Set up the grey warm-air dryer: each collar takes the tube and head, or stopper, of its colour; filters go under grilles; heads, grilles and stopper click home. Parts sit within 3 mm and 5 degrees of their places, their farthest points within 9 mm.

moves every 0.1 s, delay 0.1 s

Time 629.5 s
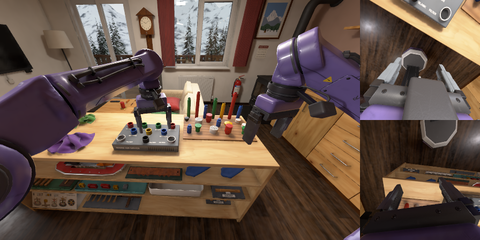C532 R563562317500600500403500474094e621551273 L479572341500600500597500526094e449529263

hold
R500498500 L500498500
R500493500e500493500 L500493500e500493500
R500486500e500486500 L500486500e500486500
R500477500e500477500 L500477500e500477500
R500470499e499470499 L500470499e500473500
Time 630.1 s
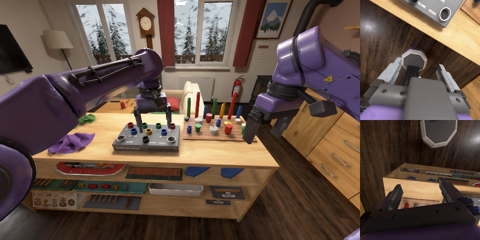C533 R563562317500600500403500474094e620551273 L479572341500600500597500526094e449529263

R500466499e498467499 L500466499e501471500
R500465499e498466499 L500465499e501471501
R499466500e499468499 L500467500e501471501
R500468500e499469500 L500468500e500471501
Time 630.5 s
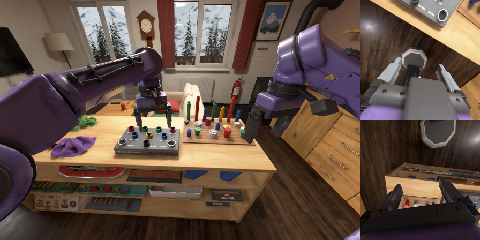C532 R564561317500600500403500474094e620550273 L479571341500600500597500526094e449529263

R500471500e500471500 L500471500e500470500
R500472500e501471500 L499472500e500470500
R500471500e500470500 L499470500e500470500
R500470500e500470500 L500470500e500470500
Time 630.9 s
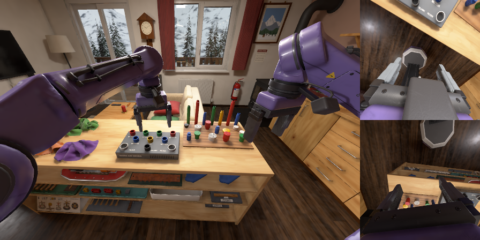C532 R564561317500600500403500474094e620550273 L479570341500600500597500526094e449529263

R500470500e500470500 L500470500e500470500
R499470500e500470500 L500471500e500470500
R500470500e500470500 L500470500e500470500
R500472500e501472501 L500472500e500469500
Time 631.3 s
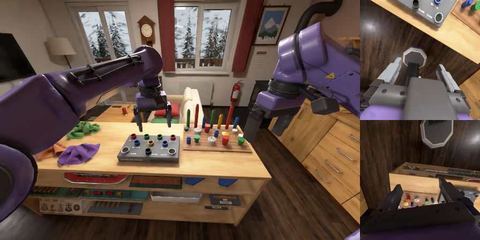C532 R564561317500600500403500474094e620550273 L479570341500600500597500526094e449529263

R500477499e502477502 L500477500e499470499
R500485499e502484502 L500485500e499478499
hold
hold
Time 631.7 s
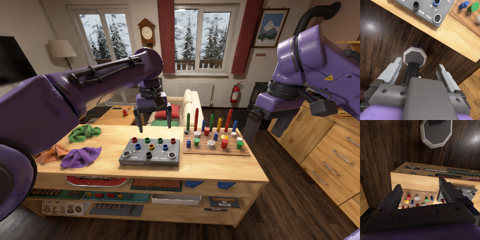C532 R564562317500600500403500474094e621550273 L479571341500600500597500526094e449528263

hold
hold
hold
hold
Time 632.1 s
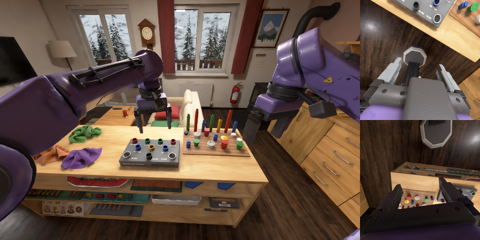C532 R564563317500600500403500474094e621551273 L479572341500600500597500526094e449529263

B500500494
B500500481
R500500500 B500500464
B500500448
L503500499 B500500436
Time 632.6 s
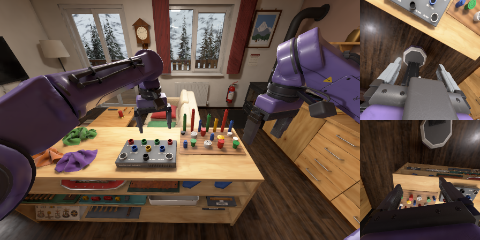C533 R564562317500600500403500474094e621551273 L479572341500600500597500526094e450529263

L503500499 B500500428
B500500426
B500500429
B500500437
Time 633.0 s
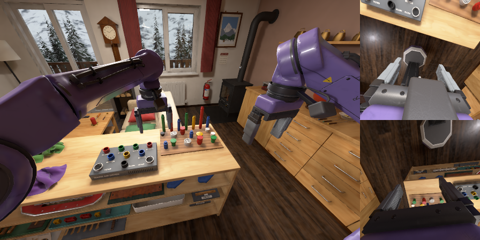C533 R563563317500600500403500474094e622551270 L479572341500600500597500526094e450529264

B500500449
B500500465
B500500482
L497500500 B504500500
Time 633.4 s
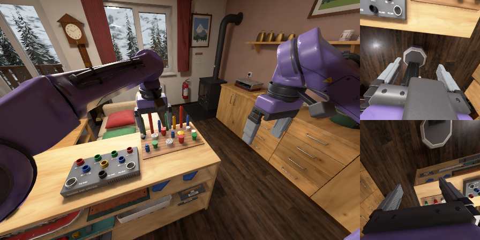C532 R563563317500600500403500474094e621551272 L479572341500600500597500526094e449529264

B515500516
B529501532
R496501506 L495502505 B542502545
B552503556
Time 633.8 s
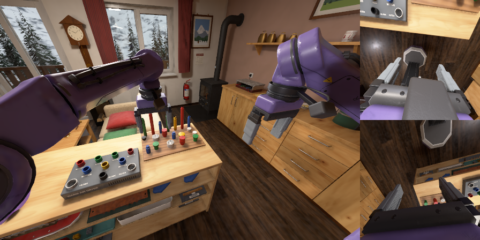C532 R563562317500600501403500474094e620552276 L479571341500600501597500526094e448529265

B561503563
B565504567
B566504569
B564504568
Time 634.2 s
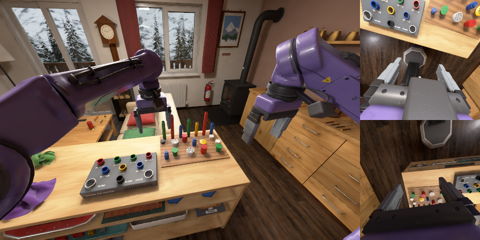C533 R563563317500600500403500474094e620551273 L478572341500600500597500526094e449529263

B559503561
B550503552
B539502541
B526501527
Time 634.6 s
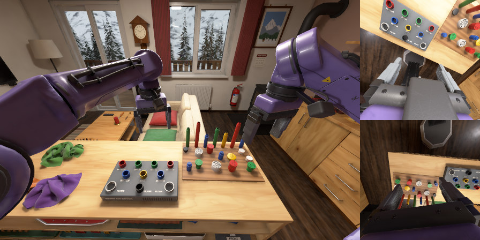C533 R563563317500600500403500474094e621551272 L479572340500600500597500526094e449529262

B512501511
R504498494 L504497495
hold
hold
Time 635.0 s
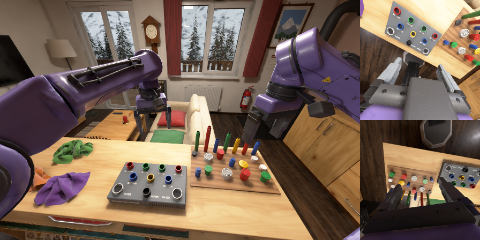C533 R563563317500600500403500474094e621551273 L479572341500600500597500526094e449529262

hold
hold
R498500501
hold
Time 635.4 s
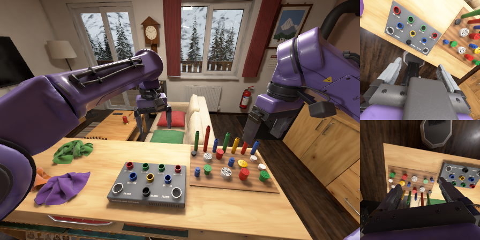C532 R564563317500600500403500474094e620551273 L479572341500600500597500526094e449529263

hold
hold
hold
hold
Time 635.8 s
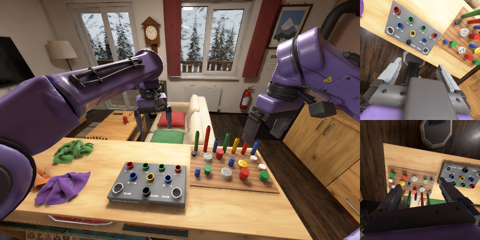C532 R563562317500600500403500474094e620551274 L479572341500600500597500526094e449529264

B500500500
R499500499499500501500
R497501497498500502500
R494502496497501503500
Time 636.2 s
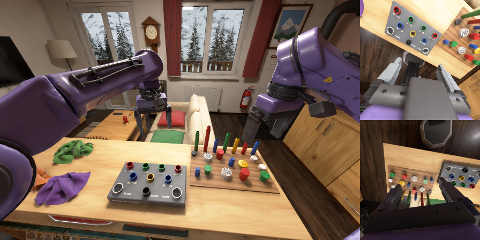C532 R563562317500600500403500474094e621551273 L479572341500600500597500526094e449529263

R490503495495501505500
R486504494493502507500
R482504493491502510500e499501503
R478504492489503512500
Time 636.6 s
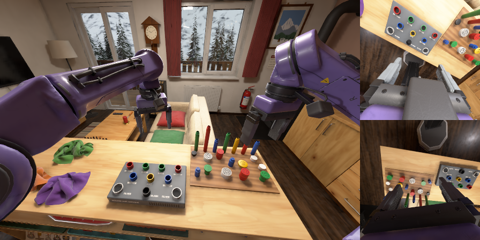C532 R561563316496600496403495475094e621552274 L479572341500600500597500526094e449529263

R474504492488503514500
R469502492487504516500
R465501494487505519500
R461499497486506521500e499505507
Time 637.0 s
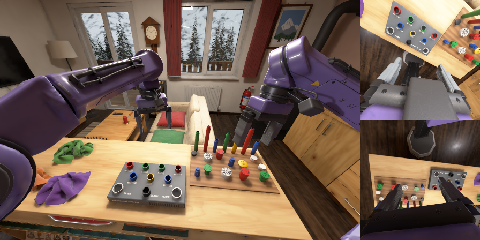C532 R555564313484598486404481479094e620553276 L479572341500600500597500526094e449529263

R457496500487507524500
R454492505487509526500
R452489511488511528500
R450485518489513530500
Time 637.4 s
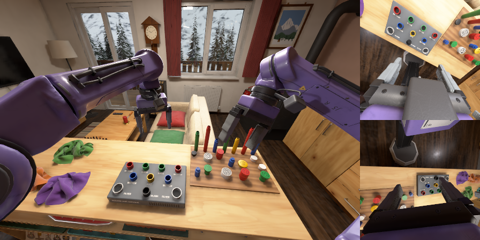C532 R543564312463589474409459489094e620554278 L479572341500600500597500526094e449529263

R451483527491515532500
R452480536493517534500
R455478545495520535500
R460476555497523535500
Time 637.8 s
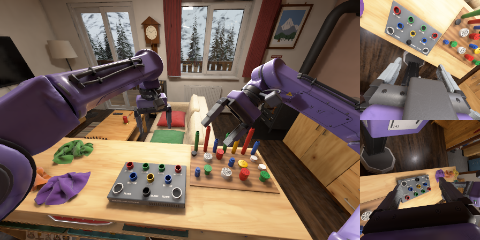C532 R528560318435570471426434506094e619557281 L479572341500600500597500526094e449529263

R467476565499526534500
R475477574502529533500
R485479582504532531500e500514508
R496481589506535529500e501517508
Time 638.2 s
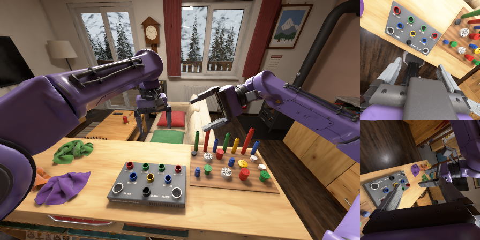C532 R515552336408538490461411523094e619559283 L479572341500600500597500526094e449529263

R509485594507538527500
R520489595507541525500
R526489592504542524500
R523484583497540527500
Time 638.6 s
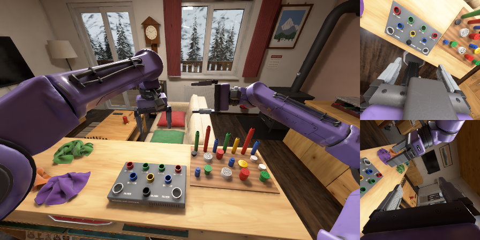C532 R514548360403513521493404526094e619564286 L479572341500600500597500526094e449529263

R514478572487536531500
R506479563479532536500
R502488558472530538500
R503502554468529537500e476501527
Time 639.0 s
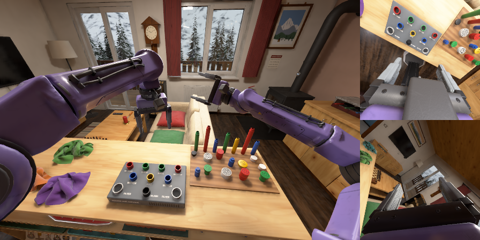C532 R520541387421487560536410527094e616565290 L479572341500600500597500526094e449529263

R506514549466529535500e476503526
R511525543466529531500e476508526
R513535536465528528500e477510524
R513544528464526524500e478512522
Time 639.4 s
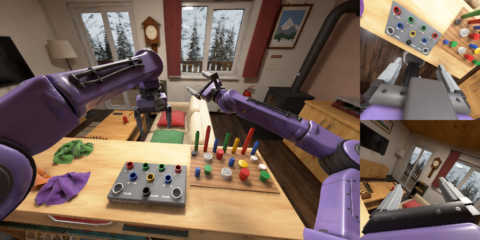C532 R522543402449487585573442535094e609565298 L479572341500600500597500526094e449529263

R511553519463524522500e479513520
R508559510462522519500e479514519
R503564500461520517500e480514517
R500565492461517514500e480513516
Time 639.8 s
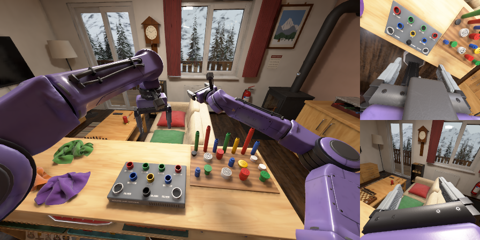C532 R525557410473512596592474529094e603569304 L479572341500600500597500526094e449529263

R498565485463515512500e482513514
R498564481465513508500e484514512
R499562478468511505500e488514509
R501559477470510501500e487513509
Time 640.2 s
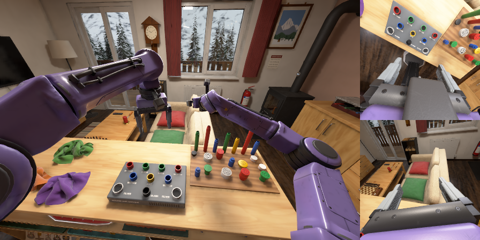C532 R525576407485545588598497518094e598573309 L479572341500600500597500526094e449529263

R503554477474508499500e491511506
R504547478477507497500e492510505
R504540480481505497500e494509504
R503531482484504497500e495508503
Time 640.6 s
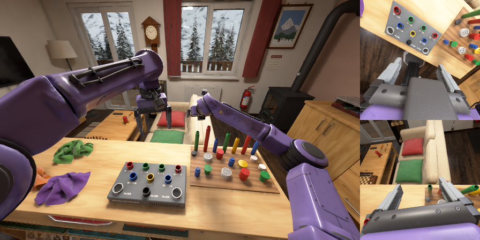C532 R526593400492568573600502509094e595577311 L479572341500600500597500526094e449529263

R502524486488503498500
R502516490491502499500
R501510494
hold
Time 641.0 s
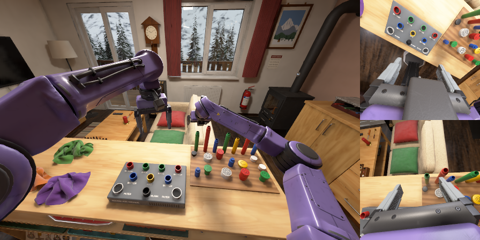C532 R527602396496578562600500505094e593579312 L479572341500600500597500526094e449529263

hold
hold
R500501500500500499463 L499500499
R500509501 L492502495500498500500
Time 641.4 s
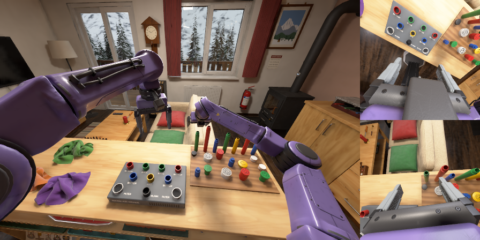C532 R527604395497580560600500505094e593580312 L479572341500600500597500526094e449529263

R500520502 L482504489500496500500
R500537503 L468508481500493500500
R500551503 L457510474500491500500
R500563504 L449512469500489500500
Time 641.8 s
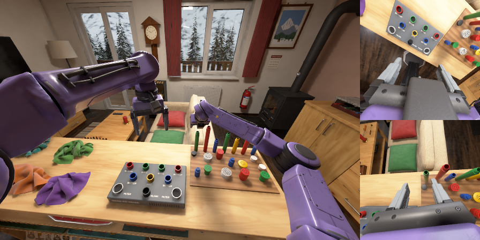C532 R527607395497580560600500505057e593581312 L476573339500600500596500528094e446526260

R500570505 L445513467500489500500
R501573505e500532497 L443514466500488500500
R501575505e496534498 L442515465499488500500
R501575505 L442515465499488500500
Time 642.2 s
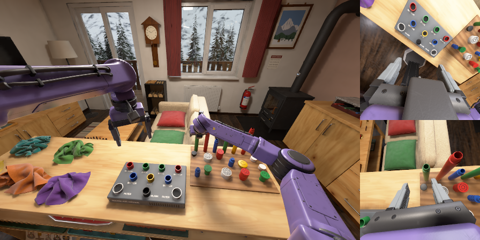C532 R527628397498580560600499505057e593589311 L459577329500600501592500540094e437518248

R501574505 L442515465499488500500e468491463
R501569505 L443515465500488500500e469494464
R501561505 L443515465500488500500e470496464
R500548505 L443514465500488500500e462502465
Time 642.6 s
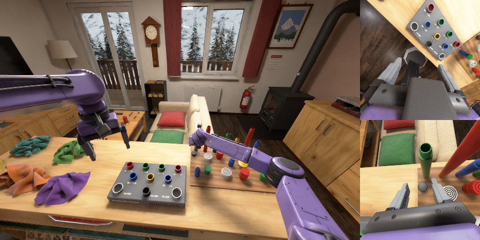C532 R527650399498580560600499505057e591599310 L442582319500600500586500551094e427515237

R500536504 L443514465499488500500e444513467
R500522503 L443514465499488500500e427526468
L442515465499488501500e418540468
L441515466500488501500e418552467
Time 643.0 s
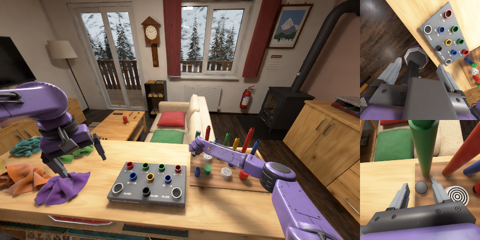C532 R527663401497580560600500505057e588604310 L424586308501600500579499562094e412517226

L441515466500487501500e422562467
L441515466500487501500e430570468
L442515466500487501500e438577469
L441515466499487501500e448582471
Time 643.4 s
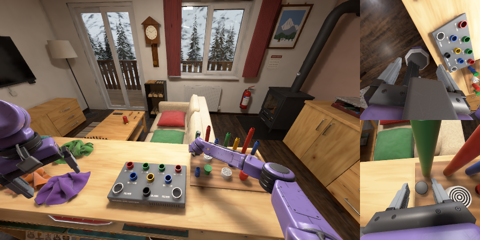C532 R527664401497580560600500505057e588605310 L407590298501600500570499571094e388534216

L441515466499487501500e459584474
L440515466499487501500e469584476
L441515466499487501500e479579478
L443514468500488501500e487572482
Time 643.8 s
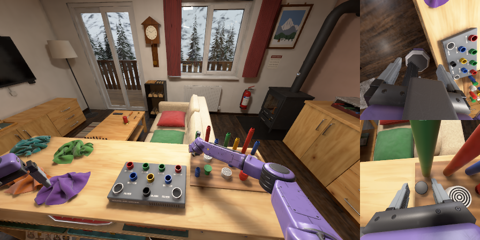C532 R527664401497580560600500505057e589605310 L390595288501600500561499580094e374559207

L448513470500489501500
L457511475500491501500
L467508481499493501500
R501500500 L478505488
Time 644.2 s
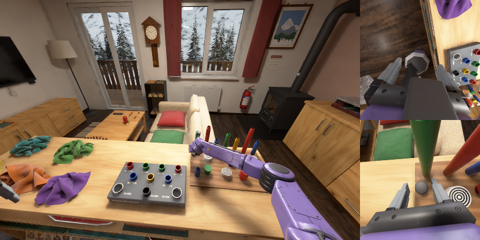C532 R527664401497580560600500505057e588605310 L376598279501600501552499585094e370579202

hold
hold
hold
hold
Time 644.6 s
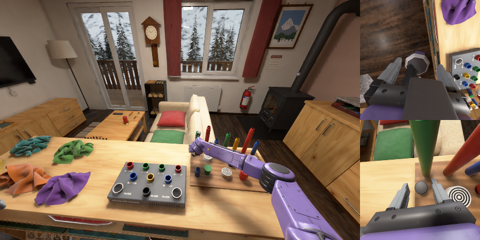C532 R528664401497580560600500505057e589605310 L369600275500600500548500588094e370584201

hold
R500507502
R500515505
R500521505
R500521503
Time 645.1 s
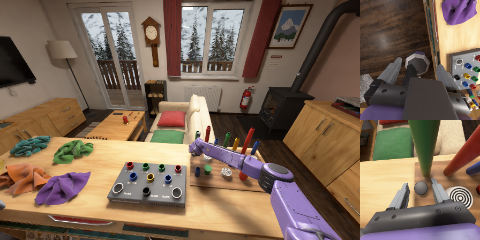C532 R528666402497580560600500505057e588605310 L369600275500600500548500588094e370584201

R500515501
hold
hold
R500501500
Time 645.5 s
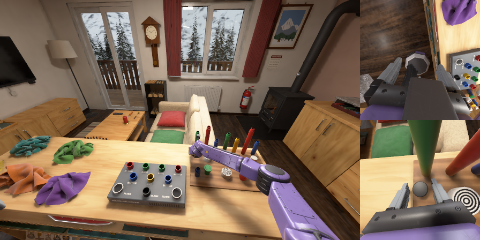C532 R528671402497580560600500505057e586607310 L369600275500600500548500588094e370584201

hold
hold
R500500500500501500460
R500500500500501500460
R500500500500501500460
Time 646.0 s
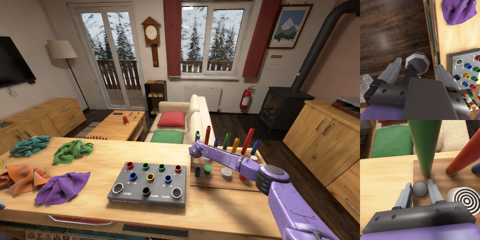C532 R528671402497580560600500505039e586607310 L369600275500600500548500588094e370584201

R500500500500500500500
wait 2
R500498500
R500491499
R498482496500499500500
R493473486500497500500
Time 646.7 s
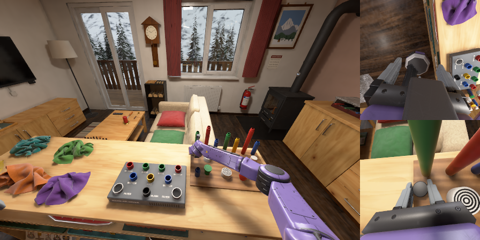C532 R528670402498580560600500504037e586607310 L369600275500600500548500588094e370584201

R487468474500495500500
R479465460500493500500
R474465448500491500500
R469466440499490500500
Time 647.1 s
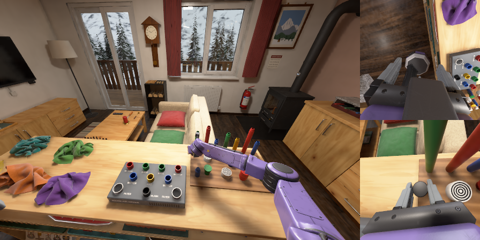C532 R525662396495580560600500508037e591603310 L369600275500600500548500588094e370584201

R467466436499489500500e517489494
R464469435499489500500
R462472435500489500500
R458478435500489500500
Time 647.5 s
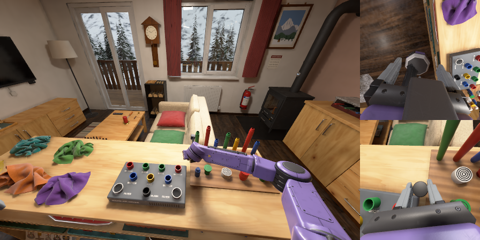C532 R515652378489580559598500519037e596599308 L369600275500600500548500588094e370584201

R454484435500489500500
R450491436499488500500
R448497437499488500500
R446501439499488500500e467508513
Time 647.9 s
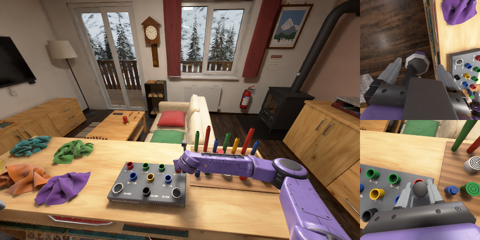C532 R500646356481580557595500532037e594598310 L369600275500600500548500588094e370584201

R445503440500489500500
R445505440500489500500
R446504440500489500500
R449504443500490501500
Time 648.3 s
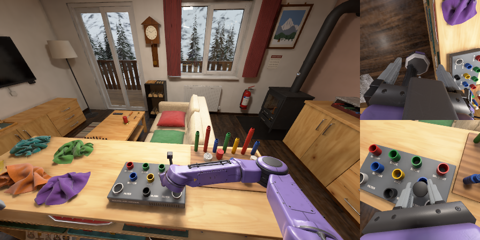C532 R486647340476580555591500541037e583600314 L369600275500600500548500588094e370584201

R454503449500490501500
R463503459500492501500
R473502470499494500500
R484501481
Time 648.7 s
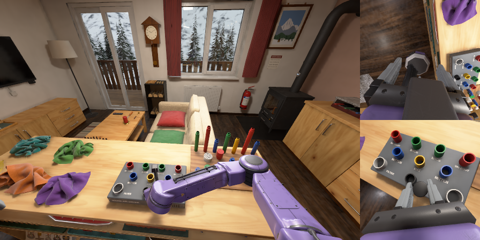C532 R470648323469580552586500551037e570601317 L369600275500600500548500588094e370584201

R492500490
R497500496500499500500
hold
hold
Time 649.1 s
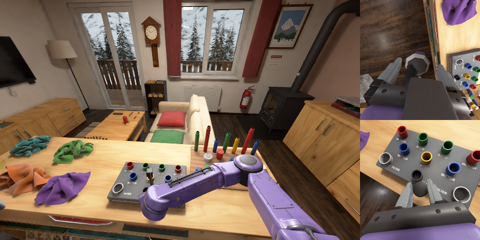C532 R467648320468580551585500553037e565601317 L369600275500600500548500588094e370584201

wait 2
R494500507
R487501514
R480502522
R477503526
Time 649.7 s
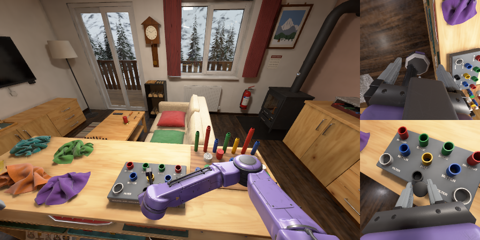C532 R466648321468580551585500553037e564601317 L369600275500600500548500588094e370584201

R479505524
R484507519
R490509511
R495509505
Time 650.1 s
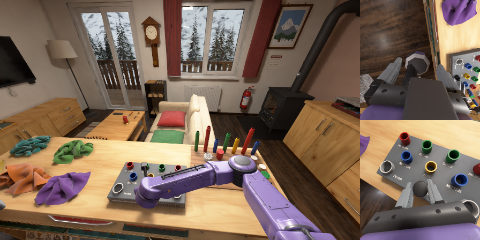C532 R460650328469580551585500553037e559602317 L369600275500600500548500588094e371584201

R498510502
R500510501e500509497
R500513501
R501517500
